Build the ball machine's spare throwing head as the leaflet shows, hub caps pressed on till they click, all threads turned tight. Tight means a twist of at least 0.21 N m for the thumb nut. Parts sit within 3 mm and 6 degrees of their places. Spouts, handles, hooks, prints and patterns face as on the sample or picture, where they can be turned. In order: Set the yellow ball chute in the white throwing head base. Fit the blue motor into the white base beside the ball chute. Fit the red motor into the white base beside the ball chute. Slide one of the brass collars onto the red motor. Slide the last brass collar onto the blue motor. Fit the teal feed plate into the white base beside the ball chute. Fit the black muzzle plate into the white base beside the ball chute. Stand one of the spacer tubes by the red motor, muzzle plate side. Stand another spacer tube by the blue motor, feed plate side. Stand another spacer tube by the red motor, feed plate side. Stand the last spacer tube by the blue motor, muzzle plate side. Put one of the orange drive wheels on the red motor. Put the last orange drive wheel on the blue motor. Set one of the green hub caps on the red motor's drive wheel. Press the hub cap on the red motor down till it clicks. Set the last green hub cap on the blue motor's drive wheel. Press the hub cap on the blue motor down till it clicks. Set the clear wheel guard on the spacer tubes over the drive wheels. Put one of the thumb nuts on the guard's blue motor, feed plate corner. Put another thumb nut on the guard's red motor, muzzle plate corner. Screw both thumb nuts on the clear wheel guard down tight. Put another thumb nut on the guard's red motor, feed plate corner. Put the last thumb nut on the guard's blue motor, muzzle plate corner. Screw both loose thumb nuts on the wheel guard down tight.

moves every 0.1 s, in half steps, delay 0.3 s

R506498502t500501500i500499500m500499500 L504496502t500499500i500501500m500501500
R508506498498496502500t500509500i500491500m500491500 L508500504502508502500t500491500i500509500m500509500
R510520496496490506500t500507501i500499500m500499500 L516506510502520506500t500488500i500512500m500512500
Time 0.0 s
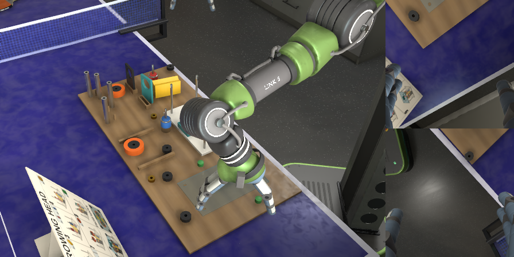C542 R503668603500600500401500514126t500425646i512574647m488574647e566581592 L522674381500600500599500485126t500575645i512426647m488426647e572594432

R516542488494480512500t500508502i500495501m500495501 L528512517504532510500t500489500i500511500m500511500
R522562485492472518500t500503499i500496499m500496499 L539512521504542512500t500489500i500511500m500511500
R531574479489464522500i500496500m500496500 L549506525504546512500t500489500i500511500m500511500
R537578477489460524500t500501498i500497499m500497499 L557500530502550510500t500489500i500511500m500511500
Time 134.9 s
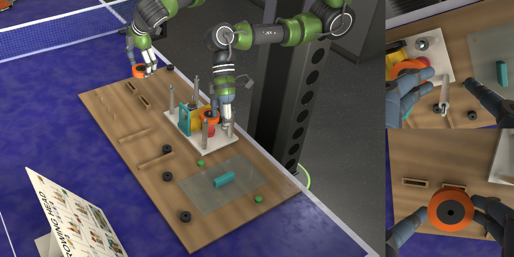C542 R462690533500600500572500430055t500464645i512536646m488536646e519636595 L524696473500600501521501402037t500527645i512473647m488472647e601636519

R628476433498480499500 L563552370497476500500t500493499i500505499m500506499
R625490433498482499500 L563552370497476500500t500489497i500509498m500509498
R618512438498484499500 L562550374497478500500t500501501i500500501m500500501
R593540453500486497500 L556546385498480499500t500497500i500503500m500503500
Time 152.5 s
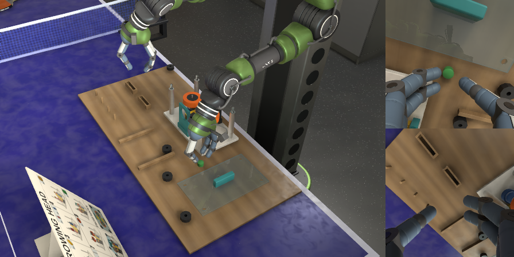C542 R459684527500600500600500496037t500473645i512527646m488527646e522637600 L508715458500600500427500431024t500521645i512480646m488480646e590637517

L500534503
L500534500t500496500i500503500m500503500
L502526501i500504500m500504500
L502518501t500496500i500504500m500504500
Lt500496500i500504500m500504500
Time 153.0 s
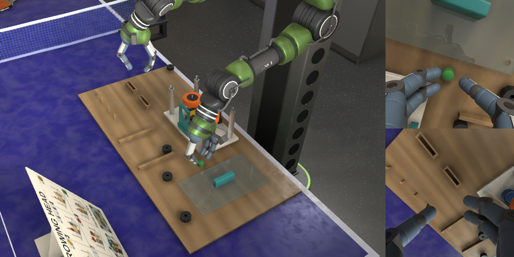C542 R459684527500600500600500496037t500473645i512527646m488527646e522637600 L508719458500600500428500431024t500521645i512480646m488480646e589637517

Lt500496500i500504500m500504500
Lt500498500i500501500m500501500
Lt500492497i500506498m500506498
Lt500486494i500510496m500510496
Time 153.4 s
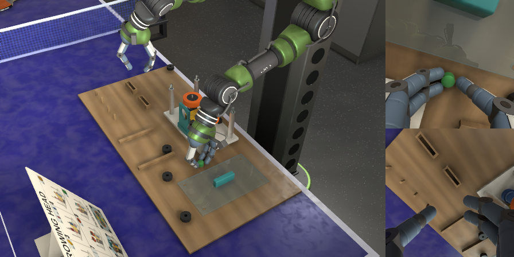C542 R459684527500600500600500496037t500473645i512527646m488527646e522637600 L508722458500600500428500431015t500516645i512484646m488484646e588638516

Lt500485493i500512495m500512495
Li500513495m500513495
hold
L502496501
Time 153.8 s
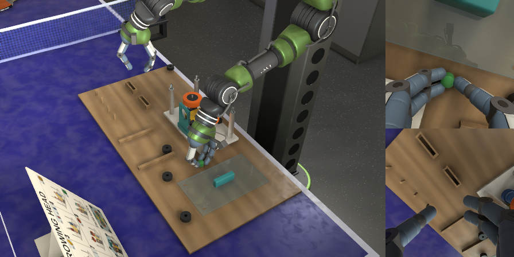C542 R459684527500600500600500496037t500473645i512527646m488527646e522637600 L508722458500600500428500431009t500513644i512486646m488487646e588638516

L502484501
L502468501
L502436501
L502408501
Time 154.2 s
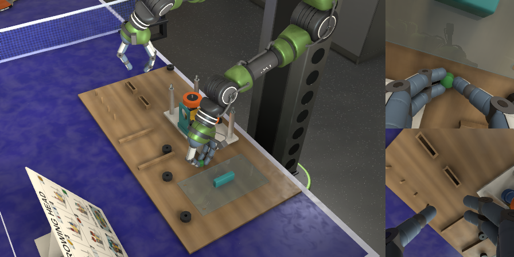C542 R459684527500600500600500496037t500473645i512527646m488527646e522637600 L508722458500600500428500431008t500512644i512487646m488487646e588638516

L502382501
L502368504
L500366518
L498374540501500498500
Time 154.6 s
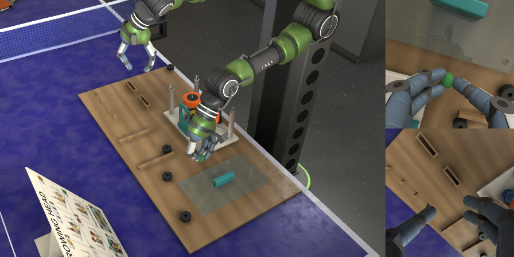C542 R459684527500600500600500496037t500473645i512527646m488527646e522637600 L508715458500600500428500431008t500512644i512487646m488487646e590637517

L493404573503500497500
L490438604
L488472629504500495500
L486494637504500495500
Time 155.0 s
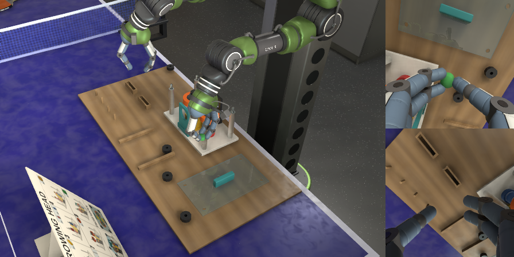C542 R459684527500600500600500496037t500473645i512527646m488527646e522637600 L507694460499600500428500431008t500512644i512487646m488487646e593637519

L485504642504500495500
L485510642505500497500
L486512640505500497500
L487516636505500497500
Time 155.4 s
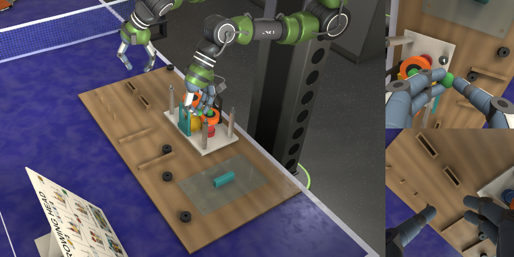C542 R459684527500600500600500496037t500473645i512527646m488527646e522637600 L506687475501600501427502431008t500512644i512487646m488487646e598637519

L488526616505500497500
L492538590
L496542557
L500540531
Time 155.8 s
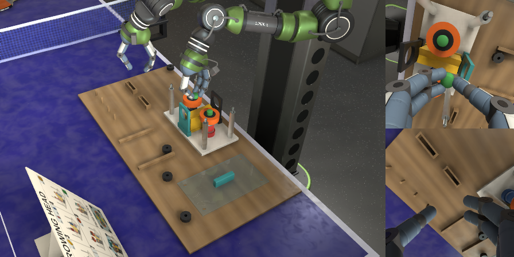C542 R459684527500600500600500496037t500473645i512527646m488527646e522637600 L503689497503600503428504431008t500512644i512487646m488487646e600636515

L501526511
hold
hold
hold
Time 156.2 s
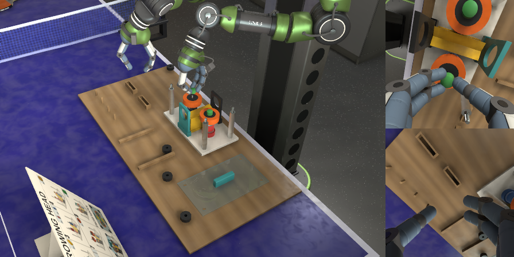C542 R459684527500600500600500496037t500473645i512527646m488527646e522637600 L502694511505600504428507431008t500512644i512487646m488487646e598637512

L502500501
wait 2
L502500501
L500502503
L500506503
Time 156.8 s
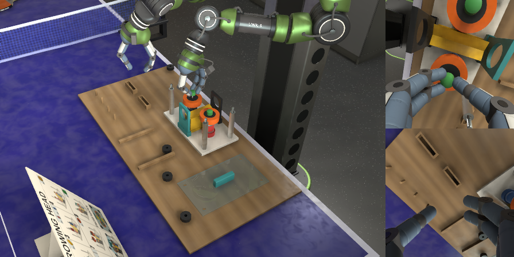C542 R459684527500600500600500496037t500473645i512527646m488527646e522637600 L502697511505600505428507431008t500512644i512487646m488487646e598637512

L500508503
L502508501
L502508501t500488495i500513494
L502506501
hold
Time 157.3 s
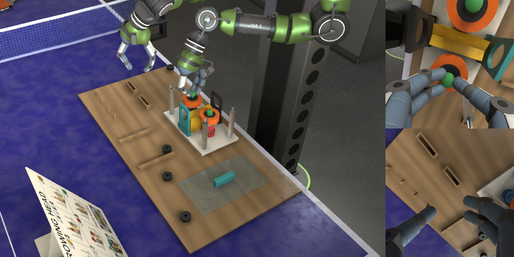C542 R459684527500600500600500496037t500473645i512527646m488527646e522637600 L502698512505600505428507431008t500512644i512487646m488487646e598637512

hold
hold
L502500501495500506500t500486494i500514494m500514494
L503500503489500509500t500489496i500511496m500511496
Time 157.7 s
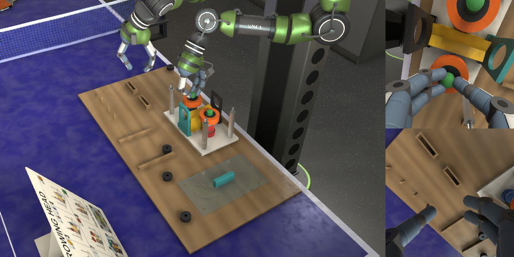C542 R459684527500600500600500496037t500473645i512527646m488527646e522637600 L502699512505600505428507431008t500512644i512487645m488488646e598637512

L505502504489500509500t500496499i500504499m500504499
Lt500501500i500499500m500499500
L502502501t500502500i500498500m500498500
L500500500t500502500i500497500m500497500
L500492500
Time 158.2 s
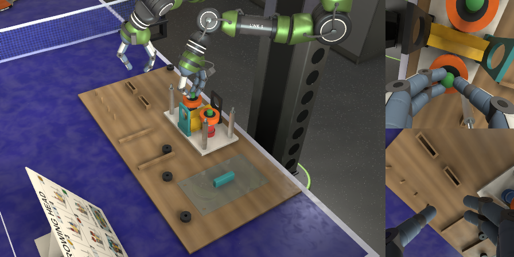C542 R459684527500600500600500496037t500473645i512527646m488527646e522637600 L502699512501600501428502431009t500513645i512487646m488487646e599637512

L503482503m500498500
L508476506
L515476513
L523482519
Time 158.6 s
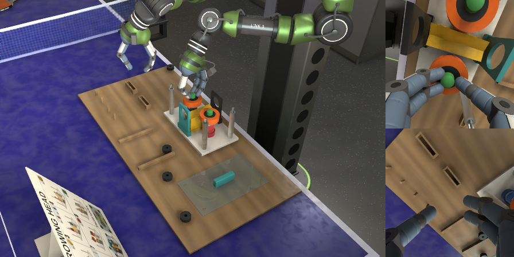C542 R459684527500600500600500496037t500473645i512527646m488527646e522637600 L502699512500600500427500431014t500516645i512484646m488485646e600636512

L525492524
L520504520
L512514513
L508522506
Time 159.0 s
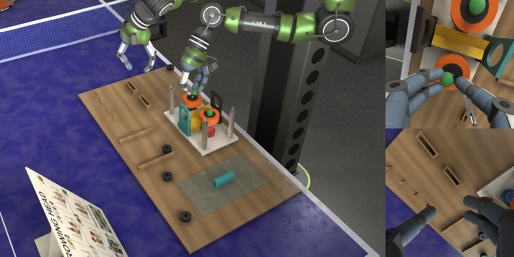C542 R459684527500600500600500496037t500473645i512527646m488527646e522637600 L503696513500600500428500431015t500516645i512484646m488484646e601636511

L503528503
L502522501
L503518503t500502500
hold
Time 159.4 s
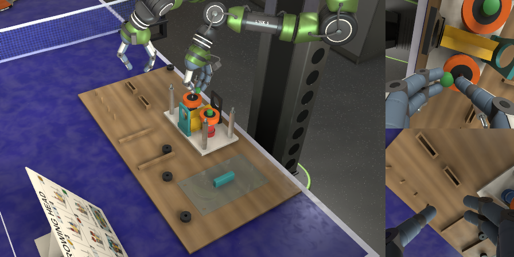C542 R459684527500600500600500496037t500473645i512527646m488527646e522637600 L506697515500600500427500431015t500516645i512484646m488484646e603636510

L502500501
L503482500
L500466497t500503501
L492464491
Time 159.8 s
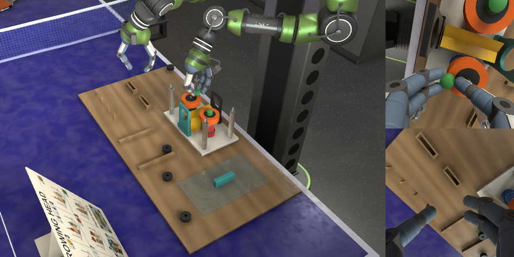C542 R459684527500600500600500496037t500473645i512527646m488527646e522637599 L506700516500600500428500431014t500515644i512483646m488483646e603636510

L482476484
L480496480i500499500m500499500
L479510482t500501500
L486520486t500502500i500498500m500498500
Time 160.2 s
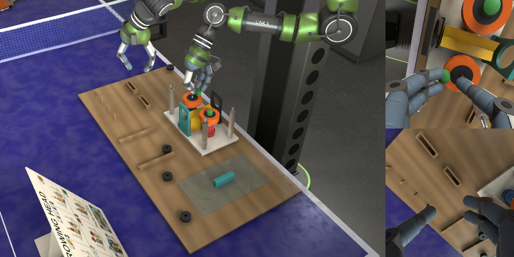C542 R459684527500600500600500496037t500473645i512527646m488527646e522637599 L506696515500600500427500431017t500517645i512484646m488483646e603636510

L492524494t500498501i500503501m500503501
L497520497t500497501
Li500504500m500505500
L502506501t500497499i500503499m500503499
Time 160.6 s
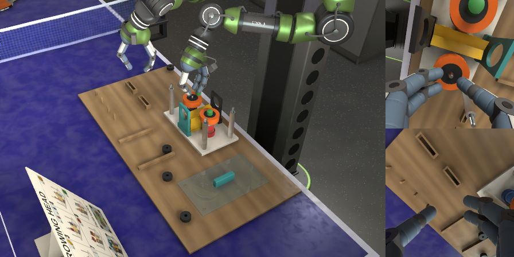C542 R459684527500600500600500496037t500473645i512527646m488527646e522637600 L502697512500600500427500431019t500518645i512483646m488482646e600636511

Lt500490496i500509497m500509497
L502500501t500497499i500502499m500503499
L502498501t500494497i500505498m500505498
L502494501t500504502i500497501m500497501
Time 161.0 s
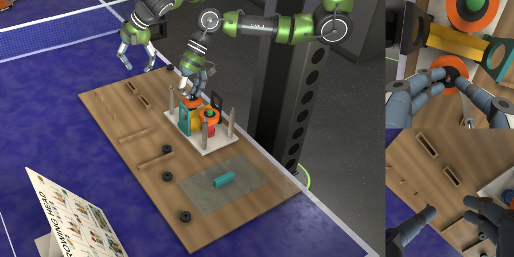C542 R459684527500600500600500496037t500473645i512527646m488527646e522637600 L502700512500600500428500431012t500515645i512486647m488487647e600636512

L502492501i500497502
Lm500496502
hold
hold
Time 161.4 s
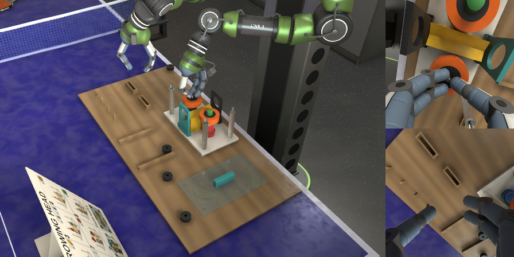C542 R459684527500600500600500496037t500473645i512527646m488527646e522637600 L502699512500600500428500431002t500510643i512491645m488491645e600636512

hold
L502490501
L502480501
L503468500
L504458495500496500500t500504500i500496500m500496500
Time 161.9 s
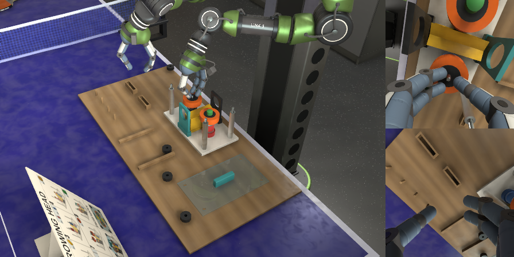C542 R459684527500600500600500496037t500473645i512527646m488527646e522637600 L502699512500600500428500431009t500514645i512488647m488488647e600636512

L508448478500486500500t500510500i500490500m500490500
L515444458500476500500
L522454437500464500500
L526470423500458500500
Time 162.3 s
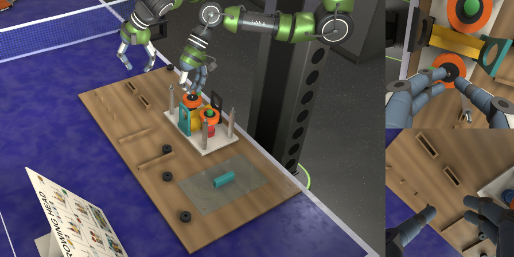C542 R459684527500600500600500496037t500473645i512527646m488527646e522637600 L502694511500600500428500430013t500516645i512486647m488486647e600636512

L529484417498452499500
R504498501t500504500i500497500m500496500 L530490412498452499500
R514500499t500505500i500496500 L530492412497450500500
R529500496500502500500i500496500m500496500 L530494412497450500500
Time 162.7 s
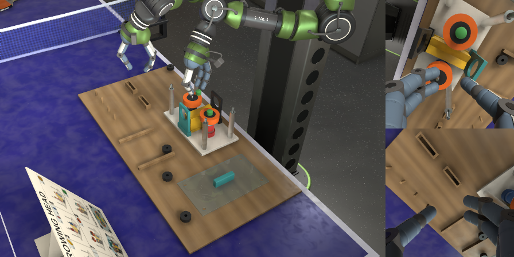C542 R459684527500600500600500496037t500473645i512527646m488527646e522637600 L505687502500600501442500418029t500523645i512478647m488478647e601636513

R557502491500506500500t500503500i500496500m500496500 L530494412497450500500
R584504485500508500500t500502499i500499500m500498500 L531494411498450499500
R609506480500512500500t500508498i500495499m500495499 L529494410500450500500
R623506476501512498500t500502500i500499500m500499500 L528494411500450500500
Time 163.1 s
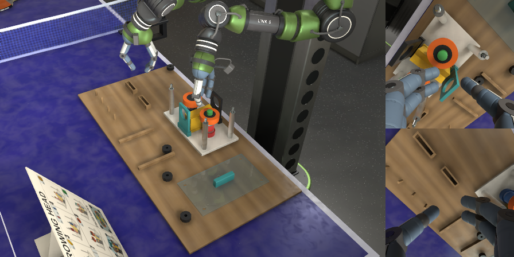C542 R461684526500600500600500496028t500477645i512523646m488523646e522637600 L509686488500600500466500406029t500524645i512478647m488478647e601636516

R630506477501514498500t500506499i500495499m500495499 L528494411500450500500
R633508476501514498500t500496501i500500501m500501501 L530496412498452499500
R633508476500514500500t500496501 L530494412498452499500
R627512477500514500500 L530494412498452499500
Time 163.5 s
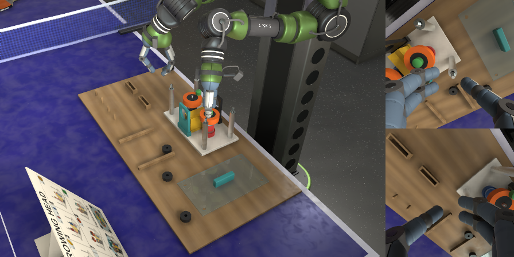C542 R477685523500600500599500490020t500482644i512520646m488519646e525637602 L514686474500600501493501400029t500524645i512478647m488478647e598637518

R609520480500512500500 L530494412497450500500
R587530484500510497500 L530494412498450499500
R557536491500506497500 L528494414498452499500
R532532496 L527494418498454499500
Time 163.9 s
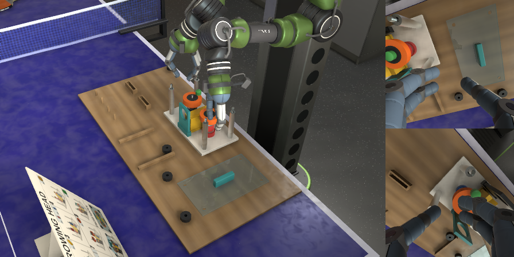C542 R497687519499600500598501482024t500479645i512520647m488520647e526637602 L518685460500600501519501402029t500524645i512478647m488478647e592637517

R514522499 L523494433498462499500
L517494449497470500500
L512496471
hold
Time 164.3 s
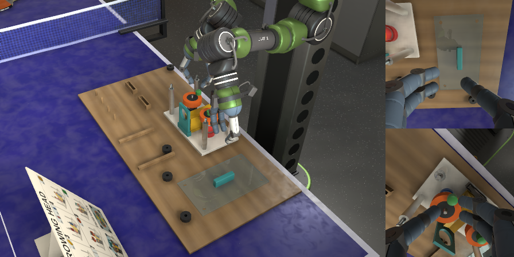C542 R507692517500600500598500479024t500479645i512520647m488520647e527637600 L522684446500600500543500410029t500524645i512478647m488478647e584638514

R500500503
hold
L500500503500500500500
hold
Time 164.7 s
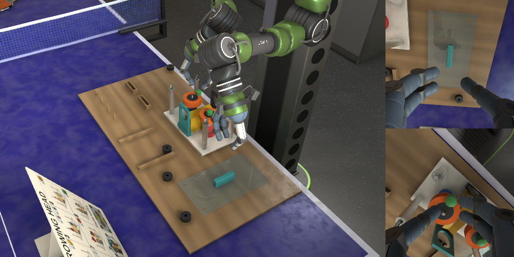C542 R507693517500600500598500479024t500479645i512520647m488520647e527637600 L524684441500600500552500415029t500524645i512478647m488478647e581638511

hold
hold
L500498503
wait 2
R502512501
R502526501
R502534501
R502536501t500504500i500495500m500495500
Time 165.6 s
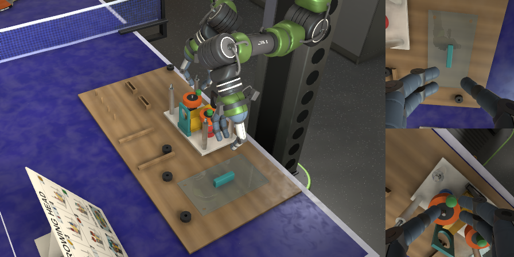C542 R507693517500600500598500479024t500479645i512520647m488520647e527637600 L524684441500600500552500415029t500524645i512478647m488478647e581638511

R502526501
R500518503t500505500i500494500m500494500
Rt500505500i500495500m500495500
Rt500501499i500498499m500498499
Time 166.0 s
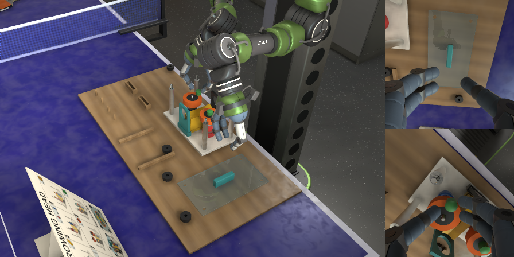C542 R507697517500600500598500479022t500480645i512519647m488519647e527637600 L524684441500600500552500415029t500524645i512478647m488478647e581638511

Rt500506498i500495498m500495498
Rt500512495i500490496m500490496
Rt500516493i500488495m500488495
hold
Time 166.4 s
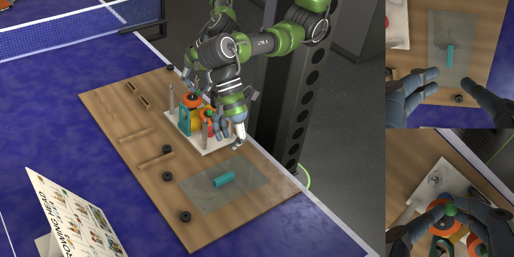C542 R507700517500600500598500479012t500484645i512514647m488514647e527637600 L524684441500600500552500415029t500524645i512478647m488478647e581638511

Ri500488495m500488495
hold
R502498501
R500490500
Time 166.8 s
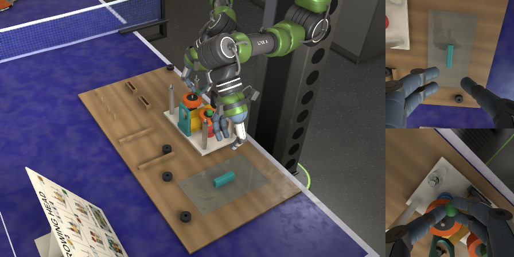C542 R507700517500600500598500479008t500487644i512512646m488512646e527637600 L524684441500600500552500415029t500524645i512478647m488478647e581638511

R498480499500502500500
R488470490500506497500
R477466481500510494500
R472476474499512492500
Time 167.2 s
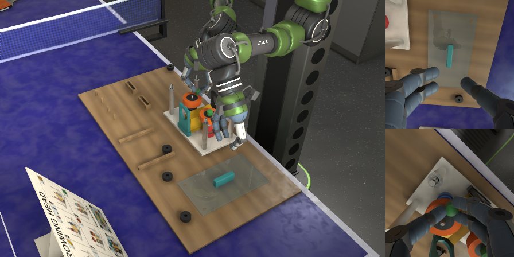C542 R507699517500600500598500479008t500487644i512512646m488512646e527637600 L524684441500600500552500415029t500524645i512478647m488478647e581638511

R474492475499510492500
R480504483
R491510492
L500498503
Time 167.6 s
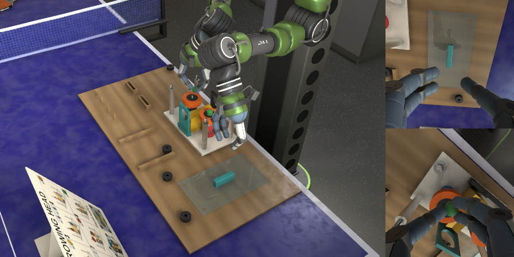C542 R504695514503600500597497474008t500487644i512512646m488512646e526637597 L524684441500600500552500415029t500524645i512478647m488478647e581638511

R502504501
hold
hold
hold
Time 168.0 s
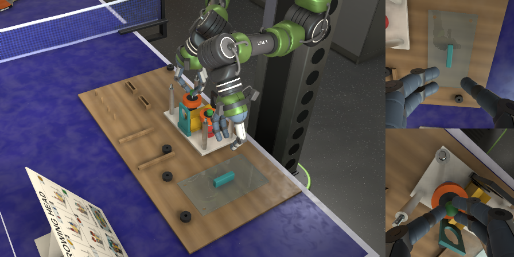C542 R502696512505600500596495472008t500487644i512512646m488512646e525637594 L524684441500600500552500415029t500524645i512478647m488478647e581638511

R499502502500502503500
R499502502500502506500
R500504503
R502506501
R502510501
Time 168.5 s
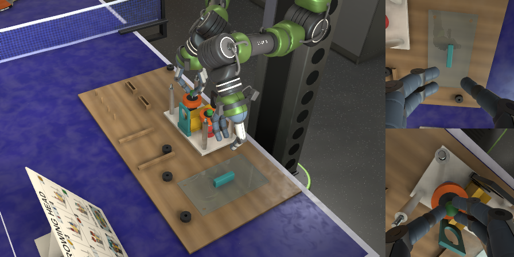C542 R502697512505600500596495472008t500487644i512512646m488512646e525637594 L524684441500600500552500415029t500524645i512478647m488478647e581638511

R502510501
hold
hold
hold
